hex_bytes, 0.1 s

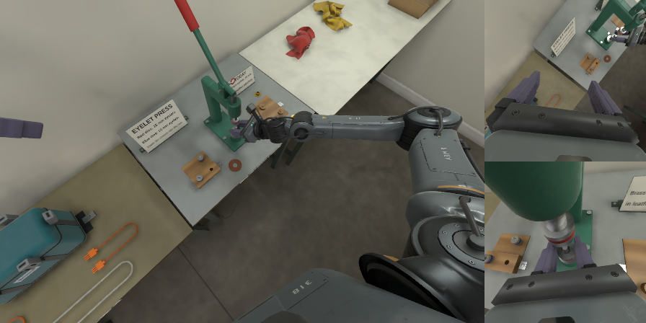R -26 652 400, -69 59 41, 51 0 86, 35. L -416 279 183, 13 91 40, 95 -1 -30, 94. Base. Camera 750, 0 93 36, 100 0 0

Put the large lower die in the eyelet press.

7F97FA809800800800FFF800800800800800800000800800800
